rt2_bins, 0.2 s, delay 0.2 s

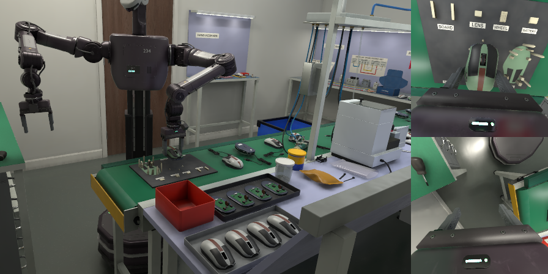R 379 -436 192, 7 8 -99, -7 99 7, 90. L 393 139 77, 1 0 -100, 38 -93 0, 75. Base. Camera 1830 -71 642, -92 23 -32, 23 97 6

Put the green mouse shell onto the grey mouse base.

0 135 158 129 155 99 154 46 133 119 138 112 99 101 96 128 128 128
